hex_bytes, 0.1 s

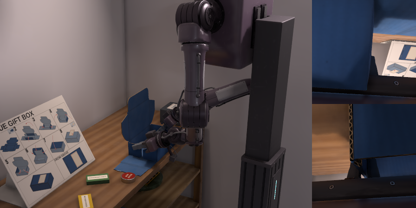R 16 806 1816, -60 74 30, -45 -1 -89, 9. L -83 791 1630, -81 42 41, -45 0 -89, 2. Base. Camera 1642, 0 35 94, 100 0 0

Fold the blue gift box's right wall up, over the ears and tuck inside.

800800800800800800EE9800800800800800800FFE800800800
